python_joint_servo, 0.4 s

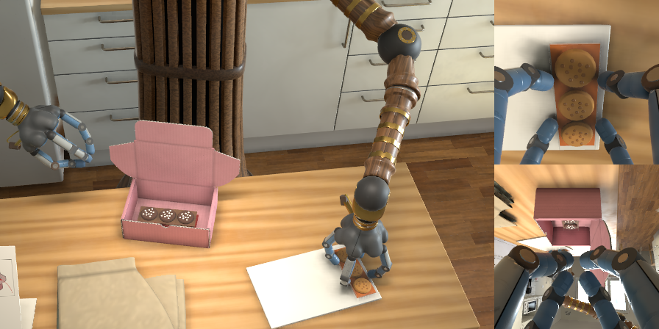R joints 80 63 -102 113 104 -62 -108, 558 -200 1057, 3 76 -64, -69 49 54, 18, tips 0 -19 178, 18 0 179, 0 19 179, -19 0 179. L joints 59 71 -104 71 75 -71 -7, 713 514 878, -1 1 -100, -92 39 1, 74, tips 0 47 178, 48 -2 178, 2 -47 177, -47 2 177. Torso joints 488. Base. Camera 1837 226 2365, -70 0 -71, -5 100 5
right.servo_j([1.405, 1.106, -1.775, 1.973, 1.817, -1.089, -1.889])
right.gripper.move(0.018)
right.move_thumb(0.000, -0.019, 0.178)
right.move_index(0.018, 0.000, 0.179)
right.move_middle(0.000, 0.019, 0.179)
right.move_ring(-0.019, 0.000, 0.179)
left.servo_j([1.038, 1.239, -1.823, 1.239, 1.316, -1.239, -0.114])
left.gripper.move(0.074)
left.move_thumb(0.000, 0.047, 0.178)
left.move_index(0.048, -0.002, 0.178)
left.move_middle(0.002, -0.047, 0.177)
left.move_ring(-0.047, 0.002, 0.177)
torso.move(0.488)
base.move(0.000, 0.000, 0.000)

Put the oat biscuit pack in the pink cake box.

right.move_thumb(0.000, -0.020, 0.179)
right.move_index(0.019, 0.000, 0.179)
left.servo_j([1.080, 1.329, -1.792, 1.380, 1.360, -1.313, -0.093])
left.gripper.move(0.059)
left.move_thumb(0.000, 0.038, 0.175)
left.move_index(0.034, 0.003, 0.173)
left.move_middle(-0.001, -0.034, 0.174)
left.move_ring(-0.033, 0.000, 0.173)
